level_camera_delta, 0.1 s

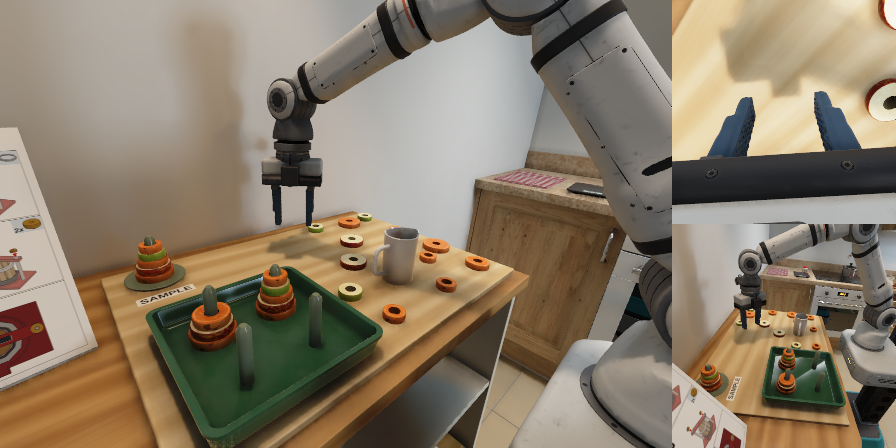R -78 216 610, 1 100 -1, 100 -1 -2, 50. Base. Camera 306, 1 34 94, 100 -4 0

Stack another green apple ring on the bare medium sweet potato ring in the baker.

R513510551501500500500 B500500500
